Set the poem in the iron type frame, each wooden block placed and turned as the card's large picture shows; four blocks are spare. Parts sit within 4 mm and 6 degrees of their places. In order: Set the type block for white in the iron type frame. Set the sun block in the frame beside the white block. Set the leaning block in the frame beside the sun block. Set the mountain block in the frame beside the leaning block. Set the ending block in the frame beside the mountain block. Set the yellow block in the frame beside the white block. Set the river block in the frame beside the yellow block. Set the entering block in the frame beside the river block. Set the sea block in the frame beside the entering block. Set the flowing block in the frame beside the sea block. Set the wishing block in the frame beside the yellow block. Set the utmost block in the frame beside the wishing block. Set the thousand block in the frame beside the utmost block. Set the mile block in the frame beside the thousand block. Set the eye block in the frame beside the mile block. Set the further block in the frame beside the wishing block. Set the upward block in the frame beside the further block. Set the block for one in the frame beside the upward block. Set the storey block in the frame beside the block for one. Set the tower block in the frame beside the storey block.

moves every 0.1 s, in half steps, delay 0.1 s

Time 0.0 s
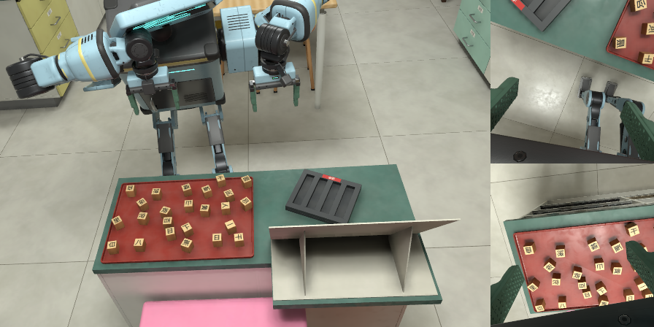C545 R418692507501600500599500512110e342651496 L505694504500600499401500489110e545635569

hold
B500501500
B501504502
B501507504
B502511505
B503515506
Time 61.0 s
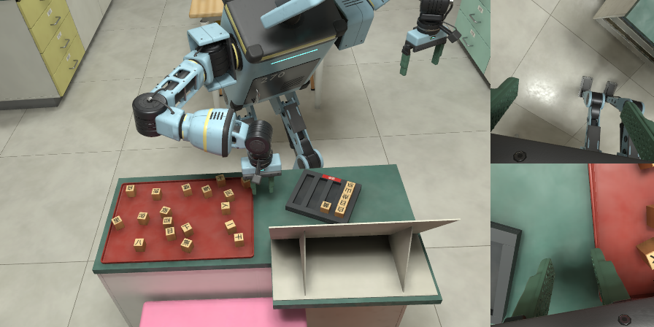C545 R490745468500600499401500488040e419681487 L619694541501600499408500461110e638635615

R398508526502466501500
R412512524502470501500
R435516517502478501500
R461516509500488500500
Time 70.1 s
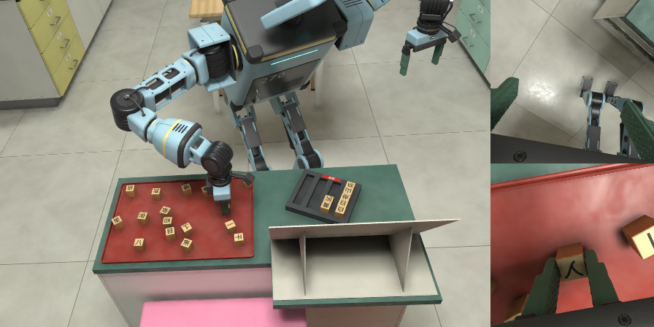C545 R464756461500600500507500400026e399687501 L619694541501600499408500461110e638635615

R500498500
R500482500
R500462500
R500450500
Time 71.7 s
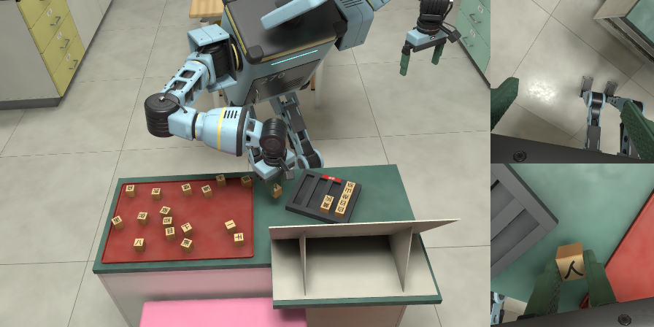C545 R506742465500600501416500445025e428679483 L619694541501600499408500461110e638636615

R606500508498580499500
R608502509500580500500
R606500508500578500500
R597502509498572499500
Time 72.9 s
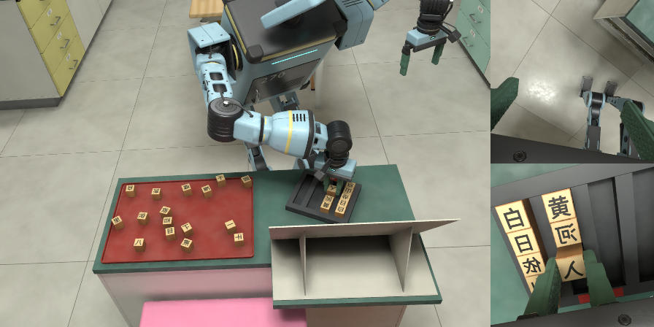C545 R546750468500600500410500543025e470683479 L619694540501600499408500461110e638635615

hold
hold
R499504497
R497506497
R496510498
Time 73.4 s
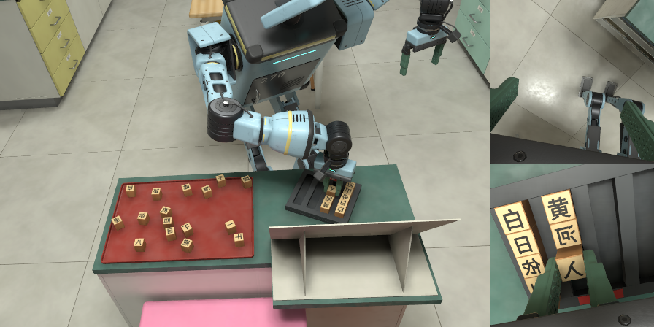C545 R546751468500600500410500543025e470684479 L619694541501600499408500461110e638635615

R498512499
R499512497
R499512497
R498510499
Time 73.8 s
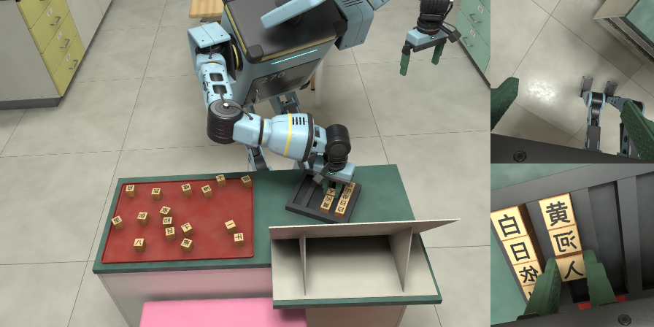C545 R545753467500600500410500543025e470685479 L619694541501600499408500461110e638635615

R500506500
hold
R500502500
hold
R500502500500500500510
R500502500500500500508
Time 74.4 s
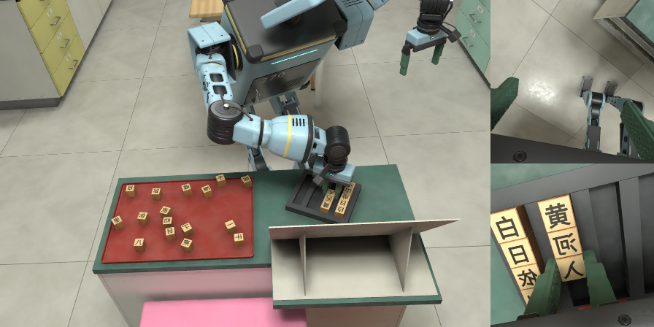C545 R545754467500600500410500543025e470686479 L619694541501600499408500461110e638635615

hold
hold
R500498500
R500478500
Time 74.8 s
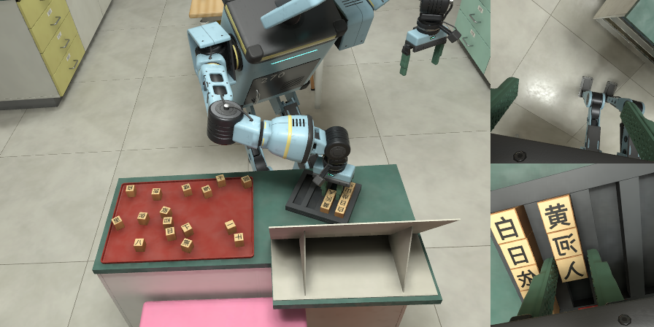C545 R545754467500600500410500543033e470686479 L619694541501600499408500461110e638635615

R500456500500500500507
R491454496500496500500
R475468491500490500500
R449482481500478500500e451484496
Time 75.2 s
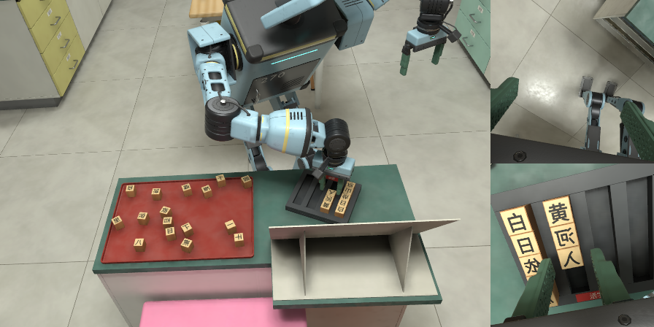C545 R544747467500600500409500541040e468682479 L619694541501600499408500461110e638635615

R420492473502466501500e427488496
R396500464502456501500
R382502460502450501500
R377500457500448500500
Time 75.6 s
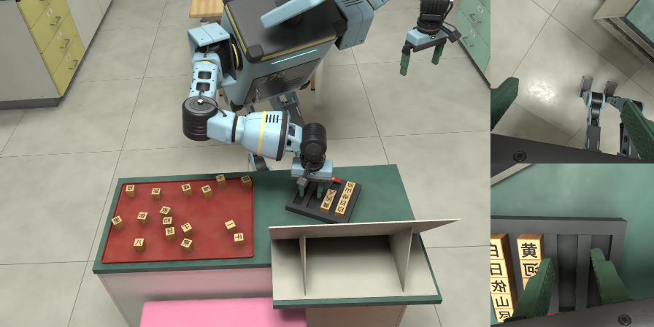C545 R525745460500600500401500515040e453680478 L619694541501600499408500461110e638635615

R377500457500448500500
R377500457502446501500
R377500457502446501500e412500528
R375500457502446501500e417498533
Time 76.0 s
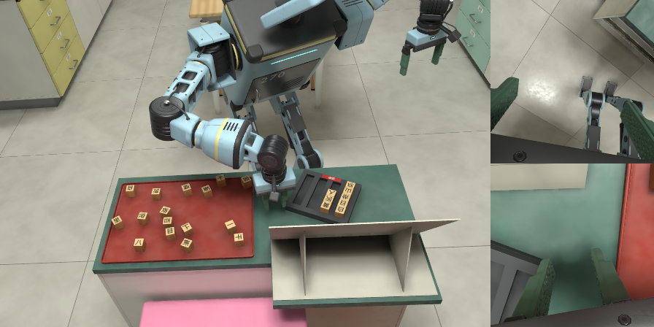C545 R498745451500600500403500475040e431682482 L619694541501600499408500461110e638635615

R378500458500446500500e422502537
R378500458500446500500e431506537
R375500457500446500500e440506535
R375502457502446501500e447508535
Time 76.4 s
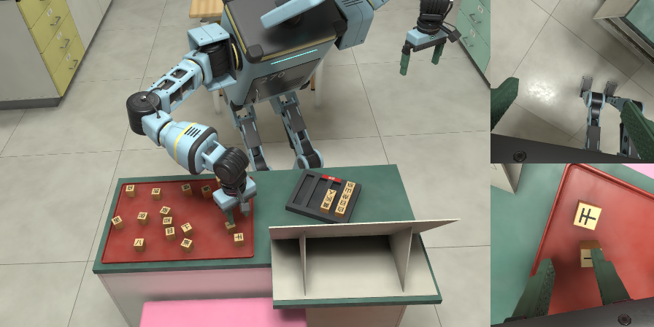C545 R471745441500600500420500440040e414682490 L619694541501600499408500461110e638635615

R377504457500446500500e455506532
R386510461500450500500
R401512466500456500500
R426514473500466500500
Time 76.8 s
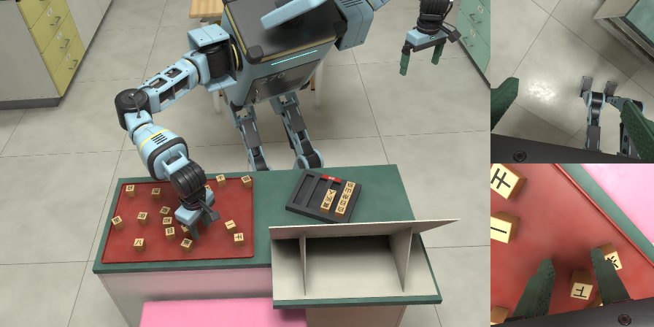C545 R446747432500600500448500414040e404684496 L619694541501600499408500461110e638635615

R455514484500480500500
R479510493499490502500
hold
hold
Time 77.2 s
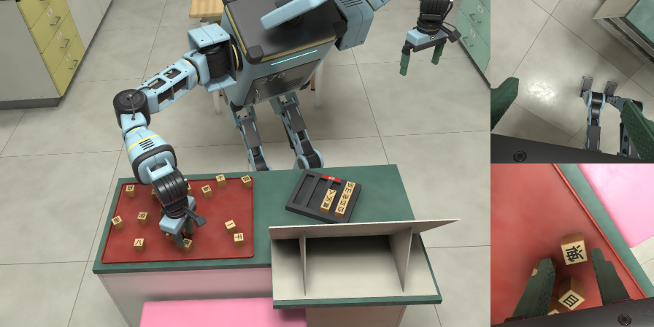C545 R437749429500600500461500408040e402685498 L619694541501600499408500461110e638635615

hold
R502522496
R501540494
R500538496
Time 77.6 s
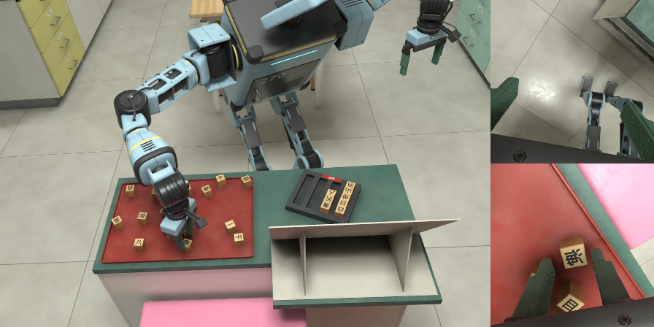C545 R437752429500600500460500408040e402686498 L619694541501600499408500461110e638635615

R501520498500500500460
R502508501
hold
R500500500
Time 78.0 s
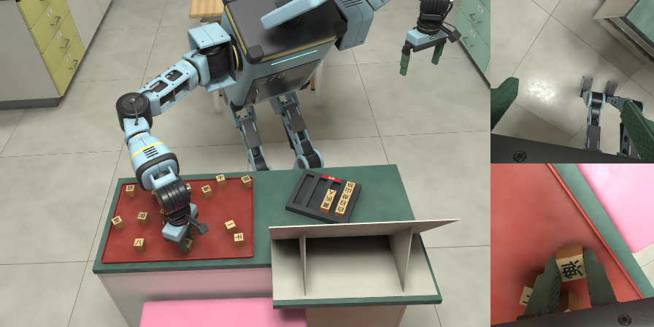C545 R437756428500600500460500408025e403687497 L619694541501600499408500461110e638635615

R500498500
R500480500
R500462500
R500450500
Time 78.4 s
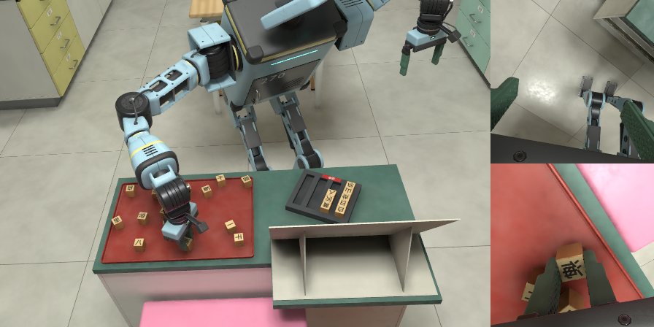C545 R437753428500600500460500408025e403687497 L619694540501600499408500461110e638635615

R502448501
R512458503500506500500e499482502
R526474510500512500500e503484497
R554484520500520500500
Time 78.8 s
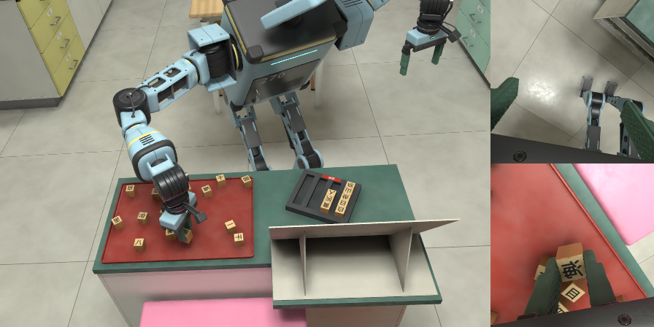C545 R439744429500600500458500409025e402684498 L619694541501600499408500461110e638635615

R578490531500530500500
R596494539500540500500
R607498544500546500500
R615500547500548500500e539490472
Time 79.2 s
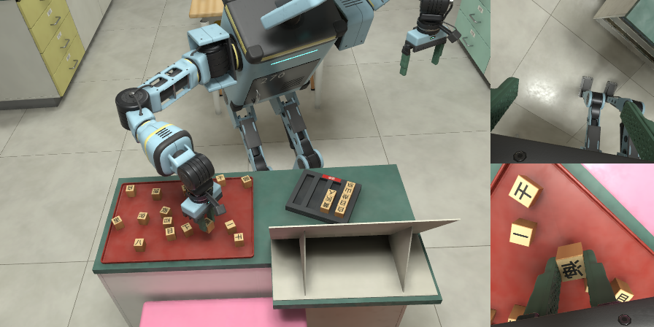C545 R457742436500600500437499423025e405682496 L619694541501600499408500461110e638635615

R614500545500548500500
R614498545501548498500
R613500547501548498500
R613500547500548500500
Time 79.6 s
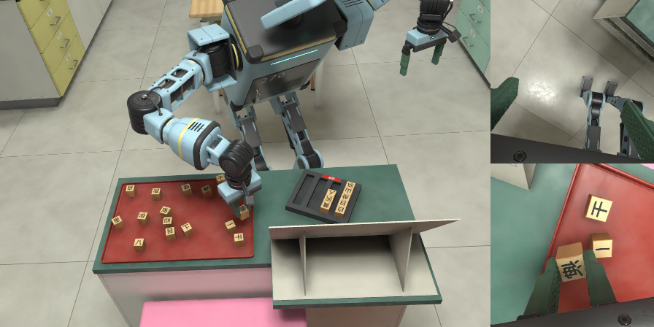C545 R481741446500600500414500450025e415681489 L619694541501600499408500461110e638635615

R614500545500548500500e577490467
R615500546500548500500e581484471
R614500545500548500500
R614500545498548499500
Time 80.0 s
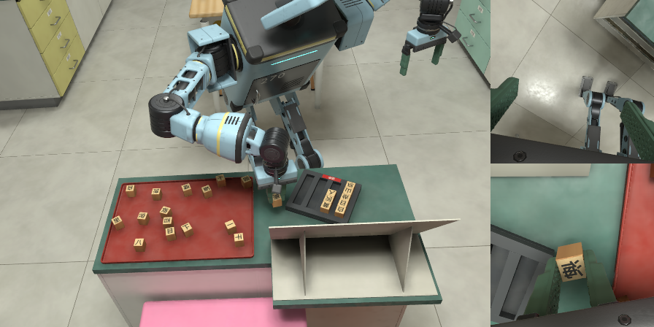C545 R506741457500600500401500483025e431679482 L619694541501600499408500461110e638635615

R613502547500548500500
R614498545500548500500
R612500544498548499500
R600504541498542499500e593494503
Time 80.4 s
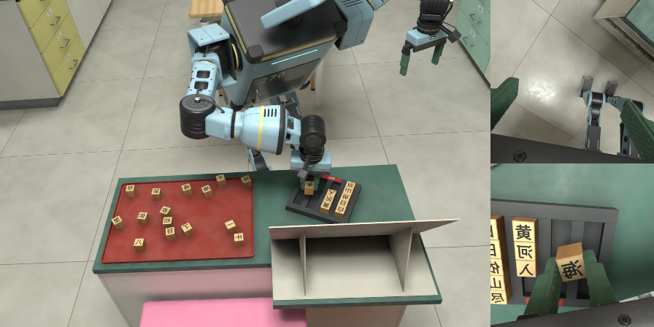C545 R531742467499600501402499519025e452679478 L619694541501600499408500461110e638635615

R585508534500536500500
R562512524500526500500
R537520515500516500500
R515530505498508499500
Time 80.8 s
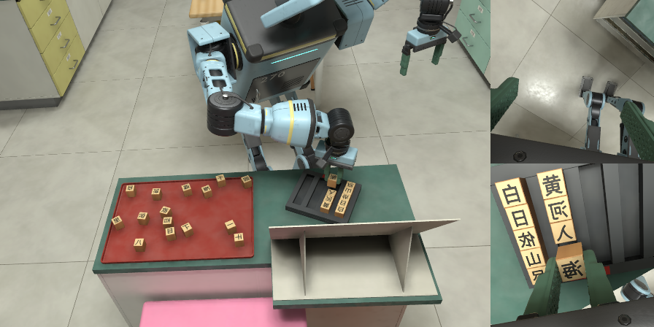C545 R548744474499600501409499541025e470679479 L619694541501600499408500461110e638634615

R504540502
R497530501
hold
hold
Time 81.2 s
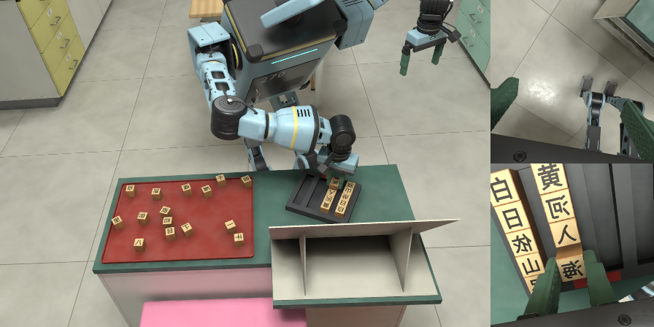C545 R549750474500600500410500543025e473682479 L619694540501600499408500461110e638634615

hold
R501500498
R500504496
R500508496
R499510497
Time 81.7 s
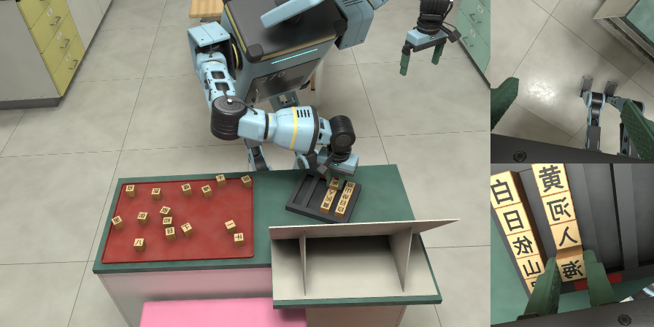C545 R548751474500600500410500543025e472683479 L619694541501600499408500461110e638634615

R498512499
R498512499
R499512497
R499510497
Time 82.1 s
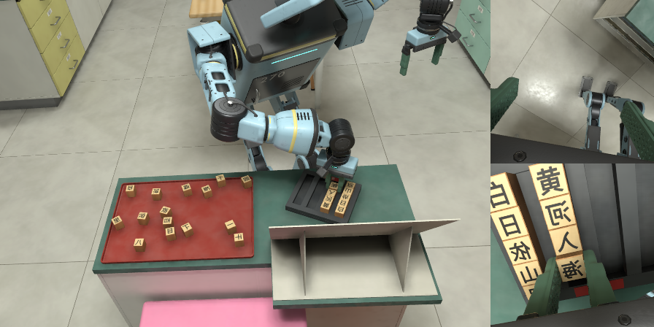C545 R548753473500600500410500543025e472684479 L619694541501600499408500461110e638634615

hold
hold
R500500500500500500510
R500500500500500500508
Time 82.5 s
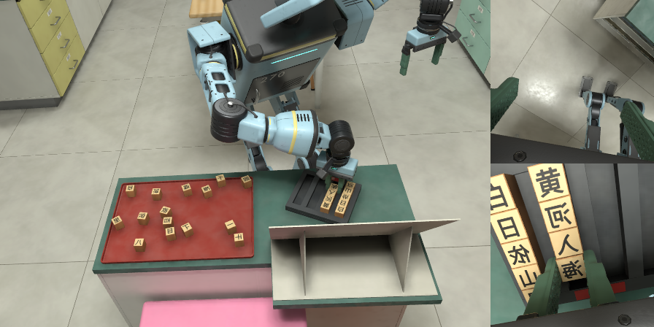C545 R548754473500600500410500543025e472685479 L619694541501600499408500461110e638634615

hold
hold
hold
R500480500
R500456500500500500507
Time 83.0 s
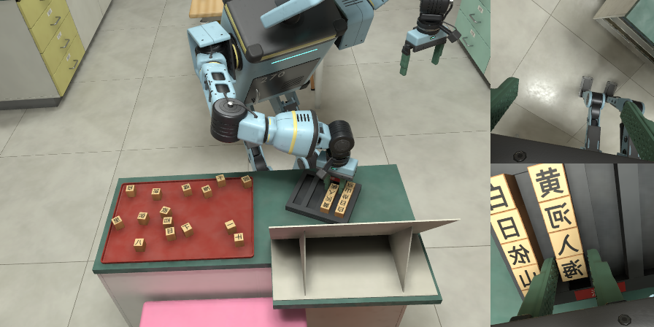C545 R548754473500600500410500543033e472685479 L619694541501600499408500461110e638634615

R491454500
R475468502500498500500
R446484502500494500500
R418494502500492500500
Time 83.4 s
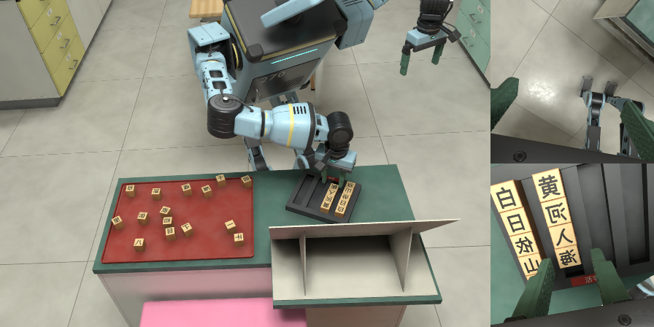C545 R546746473500600500410500543040e469680479 L619694541501600499408500461110e638634615

R395500505502492501500
R379500507502490501500e379494505
R371500508502490501500e377492515
R371500508502490501500e377496525
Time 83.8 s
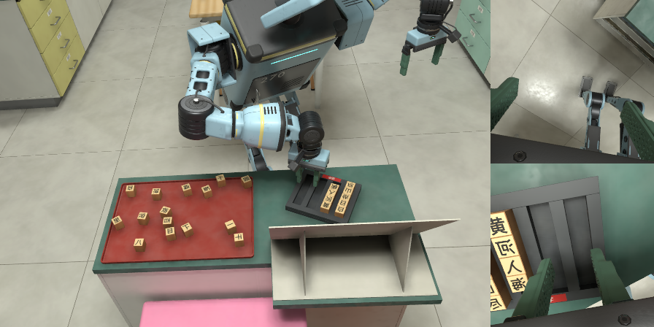C545 R524745474500600500407500537040e447679478 L619694540501600499408500461110e638635615

R372498506500488500500e378500537
R370500507500488500500
R370502507502490501500
R372502506502490501500
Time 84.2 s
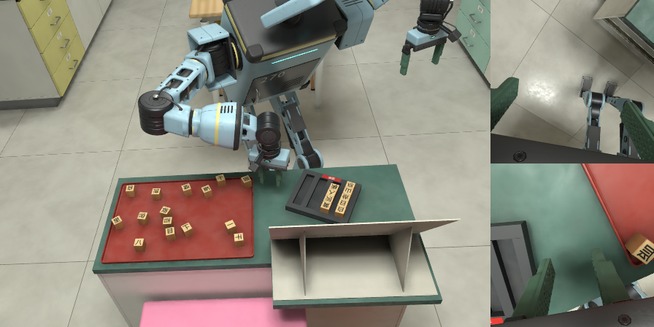C545 R496745475500600499404501529040e420679487 L619694540501600499408500461110e638634615

R372498506500490500500
R371500508502488501500
R372500506502488501500
R372500506500490500500
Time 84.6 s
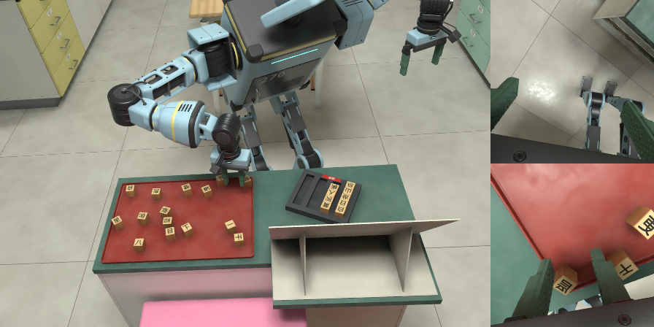C545 R468745477501600500402500521040e396683504 L619694541501600499408500461110e638634615

R372500506500490500500
R372502506501490503500e446524605
R372502506499490502500e458528602
R374504507500488500500e468528595
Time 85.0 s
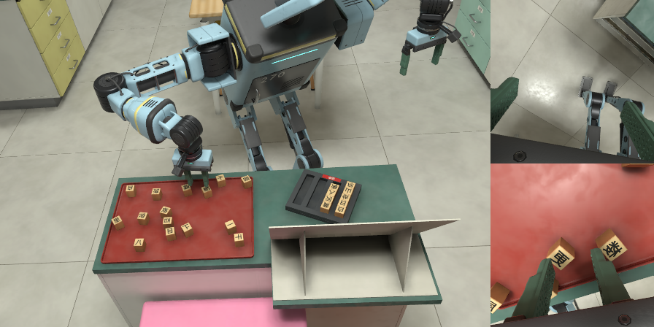C545 R440745478500600500401500513040e380688527 L619694541501600499408500461110e638635615

R383508506500490500500e475518583
R397514504502492501500e485512563
R424514503502492501500e492508542
R453514501e496504523
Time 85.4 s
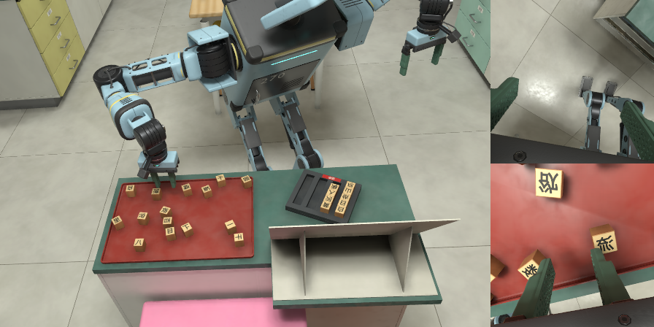C545 R414747479500600500400500506040e375692546 L619694541501600499408500461110e638635615

R478510501499498502500e498504514
hold
hold
hold
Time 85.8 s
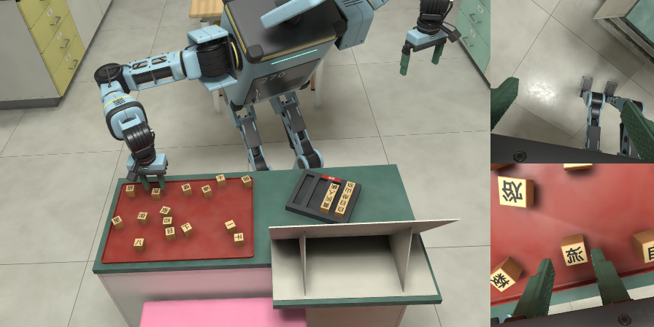C545 R408749479500600500400500504040e374693549 L619694540501600499408500461110e638634615

R498524499
R496544500
R495538502
R497520501498500499460
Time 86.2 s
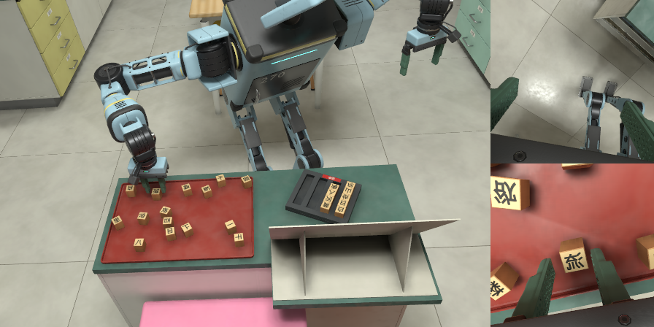C545 R407754479500600501400500504040e374693549 L619694541501600499408500461110e638635615

R500508500
R500502500500500500500
hold
R500496500
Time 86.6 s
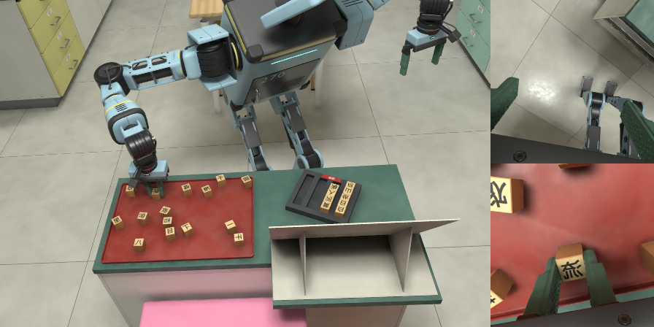C545 R407756479500600500400500504025e374693549 L619694541501600499408500461110e638635615

R500480500
R500462500
R501452498e500502500
R503450499e501504498
